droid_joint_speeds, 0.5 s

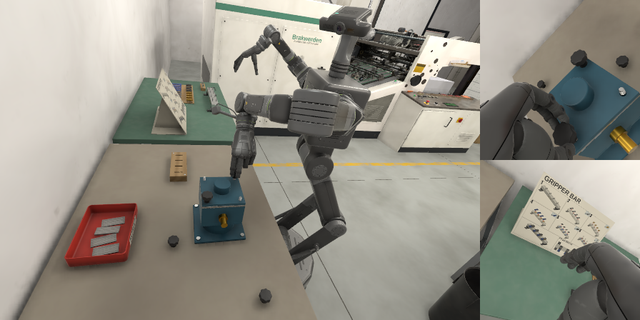R joints 127 91 -89 125 -90 91 -146, 332 -386 365, 0 0 -100, 100 0 0, 96, tips 15 -12 123, 21 106 124, 4 106 125, -13 107 122, -28 104 102. L joints 117 53 -123 126 84 -107 159, 344 317 193, 0 0 -100, 1 -100 0, 23, tips 15 -26 124, 23 -65 125, 6 -65 125, -10 -43 56, -22 -42 51. Torso joints 391. Base. Camera 373 945 641, -5 -84 -54, -99 -2 13

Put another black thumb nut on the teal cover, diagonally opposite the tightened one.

[0.00, 0.00, 0.00, 0.00, 0.00, 0.00, 0.00, 0.00, 0.000, 0.000, 0.000, 0.000, 0.000, 0.000, 0.000, 0.000, 0.000, 0.000, 0.000, 0.000, 0.000, 0.000, 0.000, -0.04, -0.01, -0.01, 0.01, -0.03, 0.02, 0.03, 0.91, 0.000, 0.000, 0.000, 0.000, 0.000, 0.000, 0.000, 0.000, 0.000, 0.000, 0.000, 0.000, 0.000, 0.000, 0.000, 0.000, 0.000, 0.000, 0.000]
